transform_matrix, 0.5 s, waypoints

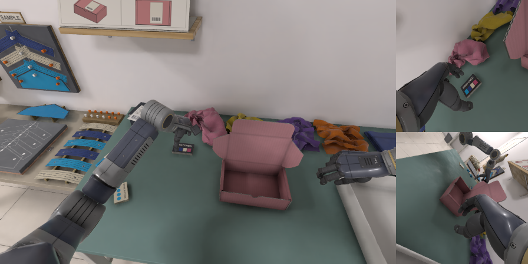R 502 -334 925, 26 17 -95, -4 99 16, 31, tips 15 24 125, 24 70 125, 6 70 125, -10 41 65, -22 40 59. L 632 144 903, 6 5 -100, -97 25 -4, 76, tips 15 -1 124, 24 -92 125, 6 -92 125, -10 -40 66, -22 -39 59. Base. Head 8 42. Camera 117 11 1421, 73 10 -67, 14 -99 0
right matrix: -0.965 -0.042 0.260 0.502 0.003 0.986 0.169 -0.334 -0.264 0.163 -0.951 0.925; gripper: 0.031; thumb: 0.015 0.024 0.125; index: 0.024 0.070 0.125; middle: 0.006 0.070 0.125; ring: -0.010 0.041 0.065; little: -0.022 0.040 0.059
left matrix: -0.247 -0.967 0.059 0.632 -0.967 0.250 0.053 0.144 -0.066 -0.044 -0.997 0.903; gripper: 0.076; thumb: 0.015 -0.001 0.124; index: 0.024 -0.092 0.125; middle: 0.006 -0.092 0.125; ring: -0.010 -0.040 0.066; little: -0.022 -0.039 0.059
base: 0.000 0.000 0.000
head: 0.140 0.732

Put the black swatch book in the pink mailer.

right matrix: -0.965 -0.042 0.261 0.502 0.003 0.986 0.169 -0.333 -0.264 0.164 -0.951 0.925; index: 0.024 0.071 0.125; little: -0.021 0.040 0.059
left matrix: -0.006 -1.000 -0.004 0.678 -1.000 0.006 0.000 0.155 0.000 0.004 -1.000 0.860; thumb: 0.015 -0.002 0.124; index: 0.024 -0.091 0.125; little: -0.021 -0.039 0.059
head: 0.139 0.731
